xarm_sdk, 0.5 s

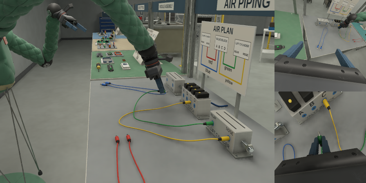R 743 -572 80, 27 -23 -94, -67 -74 -1, 12. L 577 61 320, 53 -66 -53, -72 -69 13, 110. Camera 103 -1423 434, 48 81 -32, 86 -51 0
right.set_servo_cartesian([742.9, -571.8, 80.2, -179.5, -20.7, -42.4])
right.set_gripper_position(94)
left.set_servo_cartesian([576.6, 61.3, 319.8, 166.0, -56.8, -34.5])
left.set_gripper_position(850)

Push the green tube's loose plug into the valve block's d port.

right.set_servo_cartesian([725.7, -688.1, 67.2, -179.6, -20.8, -24.5])
right.set_gripper_position(0)
left.set_servo_cartesian([576.9, 60.7, 319.8, 166.1, -56.6, -34.5])
